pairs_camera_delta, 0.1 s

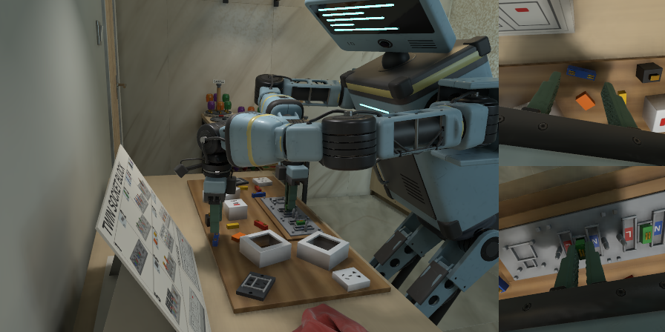R 116 108 1118, -4 96 27, 26 27 -93, 11. L -80 135 946, -3 96 28, 2 -28 96, 57. Base. Camera 460, 3 -96 -28

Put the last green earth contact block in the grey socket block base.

R: position x=-1 y=+3 z=+2 grip=-4 | L: position x=+0 y=+0 z=+0 | base forward=+0 left=+0 turn_left=+0.0
